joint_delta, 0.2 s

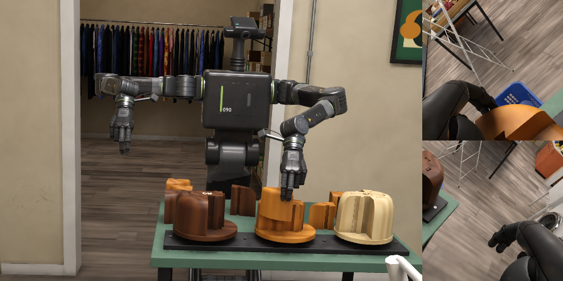R joints 100 89 -98 116 73 -60 32, 419 -419 262, -1 0 -100, 100 0 -1, 70, tips 15 4 125, 24 89 126, 7 89 125, -9 40 66, -22 39 60. L joints 91 22 -106 67 68 -46 50, 655 100 187, 3 -3 -100, -99 15 -3, 46, tips 14 -16 124, 23 -76 125, 6 -78 125, -10 -43 56, -22 -42 51. Torso joints 384. Base. Camera 2022 -219 623, -98 6 -20, 5 100 5

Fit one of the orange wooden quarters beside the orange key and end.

R499500499501498502501501t500500500i500500500r500499499l500500500 L477494496483494519501485t501490499i500505499m500505499r500501500l501501500 T502 B500500500
